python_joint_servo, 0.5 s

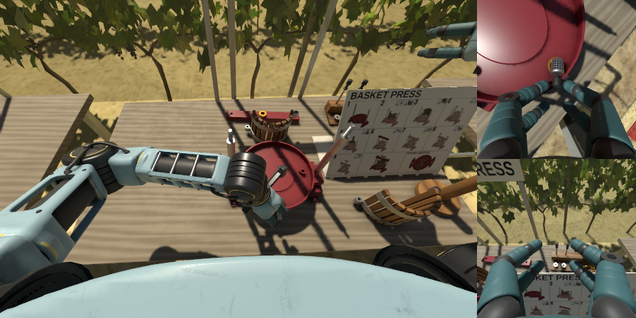R joints 138 104 -113 116 -104 56 -74, 520 -468 396, 88 0 -48, 0 -100 0, 40, tips 19 -28 131, 19 28 131, -19 28 131, -19 -28 131. L joints 61 14 -88 122 -121 82 -34, 254 -95 106, -2 -32 -95, -75 -62 22, 19, tips 19 17 131, 19 -18 131, -19 -19 131, -19 18 131. Torso joints 657. Base. Camera 121 -6 602, 52 -2 -86, -5 -100 0
right.servo_j([2.401, 1.807, -1.969, 2.021, -1.823, 0.976, -1.290])
right.gripper.move(0.040)
right.move_thumb(0.019, -0.028, 0.131)
right.move_index(0.019, 0.028, 0.131)
right.move_middle(-0.019, 0.028, 0.131)
right.move_ring(-0.019, -0.028, 0.131)
left.servo_j([1.063, 0.246, -1.532, 2.131, -2.109, 1.432, -0.589])
left.gripper.move(0.019)
left.move_thumb(0.019, 0.017, 0.131)
left.move_index(0.019, -0.018, 0.131)
left.move_middle(-0.019, -0.019, 0.131)
left.move_ring(-0.019, 0.018, 0.131)
torso.move(0.657)
base.move(0.000, 0.000, 0.000)

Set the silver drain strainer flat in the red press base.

left.servo_j([1.052, 0.241, -1.550, 2.114, -2.132, 1.414, -0.593])
left.gripper.move(0.007)
left.move_thumb(0.019, 0.011, 0.131)
left.move_index(0.019, -0.014, 0.131)
left.move_middle(-0.019, -0.012, 0.131)
left.move_ring(-0.019, 0.011, 0.131)
